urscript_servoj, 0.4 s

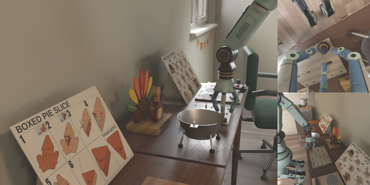R joints 10 -1 137 4 33 -45, 281 -51 85, 1 0 -100, 85 53 1, 50, tips 0 -33 146, 28 17 147, -29 17 146. Torso joints 156. Base. Camera 101 1275 560, 39 -88 -28, -92 -40 -3
servoj([0.1756, -0.0254, 2.3933, 0.0710, 0.5752, -0.7903])
rq_move(165)
set_thumb([0.000, -0.033, 0.146])
set_index([0.028, 0.017, 0.147])
set_middle([-0.029, 0.017, 0.146])
set_torso([0.156])
set_base([0.000, 0.000, 0.0000])

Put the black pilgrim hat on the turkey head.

servoj([0.1698, 0.0482, 2.4151, 0.0812, 0.4806, -0.7971])
rq_move(220)
set_thumb([0.000, -0.018, 0.146])
set_index([0.014, 0.008, 0.145])
set_middle([-0.013, 0.008, 0.145])
